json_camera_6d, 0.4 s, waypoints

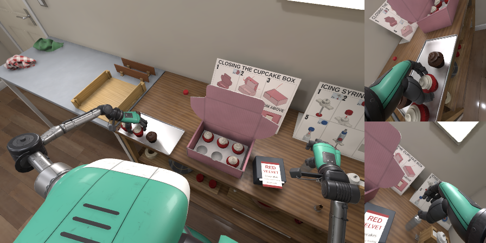R 460 120 720, 20 21 96, 26 -95 16, 34, tips 15 23 125, 21 71 125, 4 71 125, -12 72 122, -28 74 110. L -243 46 1079, 7 61 79, -95 28 -12, 54, tips 15 -12 125, 24 -82 125, 6 -82 125, -10 -41 61, -21 -40 55. Base. Camera 913, -7 -61 -79
{"right": {"position": [0.460, 0.120, 0.720], "rotation": [-0.943, -0.221, 0.247, 0.264, -0.951, 0.158], "gripper": 0.034, "thumb": [0.015, 0.023, 0.125], "index": [0.021, 0.071, 0.125], "middle": [0.004, 0.071, 0.125], "ring": [-0.012, 0.072, 0.122], "little": [-0.028, 0.074, 0.110]}, "left": {"position": [-0.243, 0.046, 1.079], "rotation": [0.297, 0.743, -0.600, -0.952, 0.280, -0.125], "gripper": 0.054, "thumb": [0.015, -0.012, 0.125], "index": [0.024, -0.082, 0.125], "middle": [0.006, -0.082, 0.125], "ring": [-0.010, -0.041, 0.061], "little": [-0.021, -0.040, 0.055]}, "base": [0.000, 0.000, 0.000]}

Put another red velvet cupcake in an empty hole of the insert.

{"right": {"position": [0.461, 0.120, 0.720], "rotation": [-0.943, -0.221, 0.247, 0.264, -0.952, 0.158], "gripper": 0.034, "thumb": [0.015, 0.022, 0.125], "index": [0.021, 0.071, 0.125], "middle": [0.004, 0.071, 0.125], "ring": [-0.012, 0.072, 0.122], "little": [-0.027, 0.074, 0.110]}, "left": {"position": [-0.237, 0.003, 1.014], "rotation": [0.298, 0.743, -0.599, -0.952, 0.281, -0.124], "gripper": 0.038, "thumb": [0.016, -0.018, 0.124], "index": [0.024, -0.079, 0.125], "middle": [0.006, -0.080, 0.125], "ring": [-0.010, -0.042, 0.060], "little": [-0.021, -0.041, 0.054]}, "base": [0.000, 0.000, 0.000]}
